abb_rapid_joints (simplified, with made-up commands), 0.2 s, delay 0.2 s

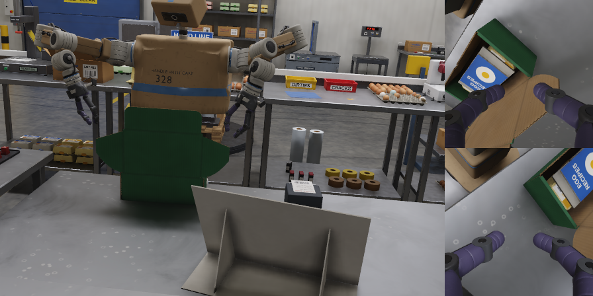R joints 114 56 -107 105 -70 29 94, 379 -279 247, -1 41 -91, 64 70 30, 29, tips 0 -23 146, 0 23 146. L joints 123 38 -125 90 -55 37 14, 451 243 265, 2 -37 -93, 71 66 -25, 29, tips 0 24 146, 0 -22 146. Torso joints 545. Base. Camera 2029 284 693, -95 -4 -30, -6 100 6
T_ROB_R: MoveAbsJ [114.4,56.3,-107.2,105.2,-69.9,29.0,93.8], v10, fine, tool0;
T_ROB_R: g_MoveTo 29.4;
T_ROB_R: Set_thumb [0.0,-23.2,145.7];
T_ROB_R: Set_index [0.0,22.8,146.4];
T_ROB_L: MoveAbsJ [123.3,37.6,-125.3,89.7,-54.8,37.4,13.7], v10, fine, tool0;
T_ROB_L: g_MoveTo 29.3;
T_ROB_L: Set_thumb [0.0,23.5,146.1];
T_ROB_L: Set_index [0.0,-22.4,146.4];
Set_torso [544.7];
Set_base [0.0,0.0,0.0];

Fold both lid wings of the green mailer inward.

T_ROB_R: MoveAbsJ [116.6,43.6,-114.0,88.3,-64.7,36.6,56.3], v400, fine, tool0;
T_ROB_R: g_MoveTo 29.9;
T_ROB_R: Set_index [0.0,22.8,146.7];
T_ROB_L: MoveAbsJ [123.9,37.8,-126.3,87.3,-53.7,40.7,0.8], v50, fine, tool0;
T_ROB_L: g_MoveTo 29.1;
T_ROB_L: Set_thumb [0.0,23.9,145.6];
T_ROB_L: Set_index [0.0,-22.8,146.5];
